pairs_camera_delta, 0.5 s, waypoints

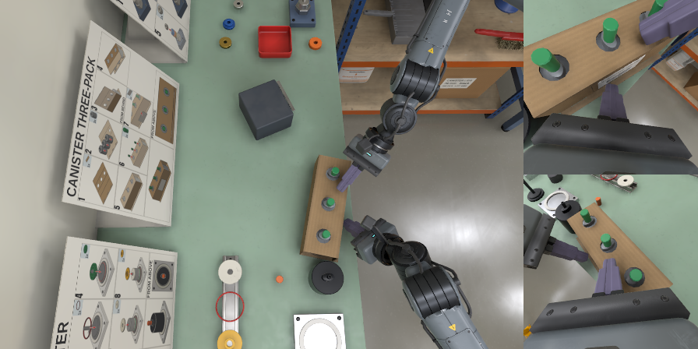R 199 27 912, -48 75 46, -78 -60 18, 0. L 220 128 932, -40 -24 88, 80 -56 21, 0. Base. Camera 954, 3 -32 -95

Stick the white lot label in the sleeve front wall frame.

R: position x=+2 y=+2 z=+6 rotation rx=+0.5 ry=+0.3 rz=+0.0 | L: position x=+14 y=-51 z=+18 | base forward=+0 left=+0 turn_left=+0.0
